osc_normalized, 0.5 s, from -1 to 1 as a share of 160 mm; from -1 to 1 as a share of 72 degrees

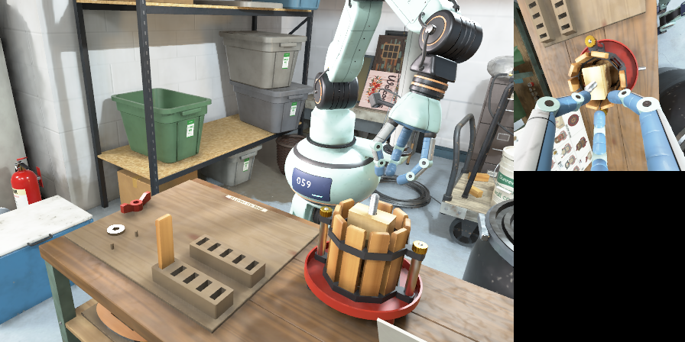R 437 343 275, 22 -15 -97, -71 65 -26, 29, tips 0 -23 146, 20 11 146, -19 11 146. Base. Camera 1121 528 549, -74 -54 -39, -60 80 4

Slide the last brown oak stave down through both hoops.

[0.498, -0.661, -0.055, 0.066, -0.037, -0.195, 0.59, 0.000, 0.000, 0.000, 0.000, 0.000, 0.000, 0.000, 0.000, 0.000, 0.000, 0.000, 0.000]
